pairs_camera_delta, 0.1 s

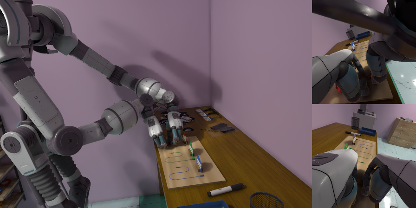R 46 218 1116, 41 86 32, 0 35 -94, 0, tips 22 51 132, 28 63 134, 9 56 79. L 82 207 1128, -10 99 9, -33 -12 94, 5, tips 24 -40 133, 27 -75 135, 9 -54 92. Base. Camera 535, -8 -96 -28

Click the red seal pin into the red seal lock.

R: position x=+0 y=+2 z=+0 thumb thumb_x=+6 thumb_y=+20 thumb_z=-11 index index_x=+4 index_y=-19 index_z=-12 middle middle_x=+0 middle_y=+0 middle_z=+1 | L: position x=+4 y=+0 z=+0 rotation rx=+1.6 ry=-0.4 rz=+0.8 grip=+1 thumb thumb_x=-1 thumb_y=+0 thumb_z=+0 index index_x=+0 index_y=+0 index_z=+0 middle middle_x=+0 middle_y=+0 middle_z=+0 | base forward=+0 left=+0 turn_left=+0.0
